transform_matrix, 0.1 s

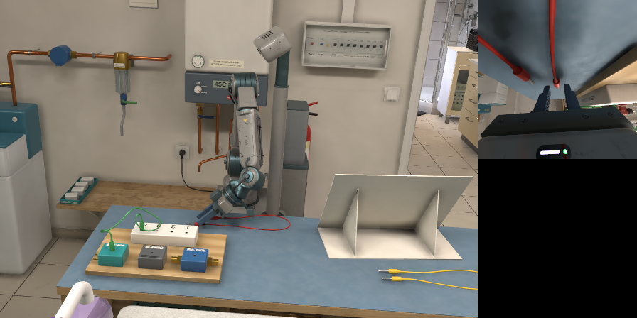R 171 410 888, 74 9 -67, -12 99 0, 28. Base. Camera -18 1931 1705, 4 -93 -36, -100 -6 4
matrix: -0.662 -0.118 0.740 0.171 -0.078 0.993 0.089 0.410 -0.746 0.001 -0.666 0.888; gripper: 0.028
base: 0.000 0.000 0.000

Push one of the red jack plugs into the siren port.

matrix: -0.662 -0.120 0.740 0.171 -0.079 0.993 0.090 0.410 -0.745 0.002 -0.667 0.879
